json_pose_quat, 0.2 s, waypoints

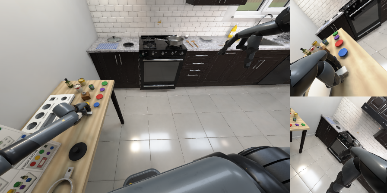R 403 -477 458, 0 0 -100, 100 0 0, 96, tips 17 -13 122, 29 106 123, 6 107 125, -13 41 67. L 627 291 18, 1 -3 -100, -99 11 -1, 18, tips 16 -30 123, 25 -64 124, 6 -64 124, -13 -40 64. Base. Camera 126 -21 647, 65 -18 -74, -27 -96 0
{"right": {"position": [0.403, -0.477, 0.458], "rotation": [0.000, -0.707, -0.707, 0.000], "gripper": 0.096, "thumb": [0.017, -0.013, 0.122], "index": [0.029, 0.106, 0.123], "middle": [0.006, 0.107, 0.125], "ring": [-0.013, 0.041, 0.067]}, "left": {"position": [0.627, 0.291, 0.018], "rotation": [0.005, 0.668, -0.744, 0.012], "gripper": 0.018, "thumb": [0.016, -0.030, 0.123], "index": [0.025, -0.064, 0.124], "middle": [0.006, -0.064, 0.124], "ring": [-0.013, -0.040, 0.064]}, "base": [0.000, 0.000, 0.000]}

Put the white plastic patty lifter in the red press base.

{"right": {"position": [0.404, -0.476, 0.457]}, "left": {"position": [0.625, 0.281, 0.098], "rotation": [0.001, 0.673, -0.740, 0.012], "gripper": 0.004, "thumb": [0.020, -0.062, 0.109], "index": [0.024, -0.050, 0.119], "middle": [0.006, -0.046, 0.117], "ring": [-0.013, -0.041, 0.058]}, "base": [0.000, 0.000, 0.001]}
